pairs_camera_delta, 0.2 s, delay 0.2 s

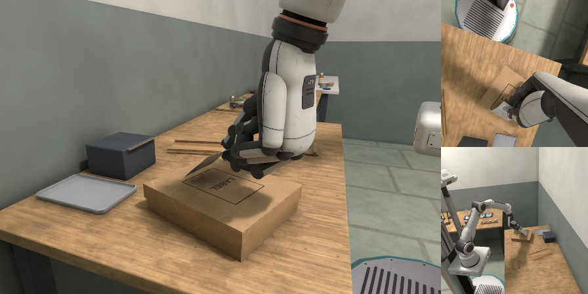R 23 0 470, -63 36 69, 42 90 -8, 0, tips 21 58 176, 33 74 178, 8 75 177, -15 61 79, -31 60 72. Base. Camera 283, 1 -95 -33

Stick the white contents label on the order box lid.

position x=+3 y=+21 z=+6 rotation rx=-0.2 ry=+0.4 rz=-0.5 thumb thumb_x=+1 thumb_y=+14 thumb_z=-5 index index_x=-2 index_y=-7 index_z=-2 middle middle_x=+0 middle_y=-5 middle_z=-2 ring ring_x=+0 ring_y=+1 ring_z=+0 little little_x=+1 little_y=+0 little_z=+0 | base forward=+0 left=+0 turn_left=+0.0
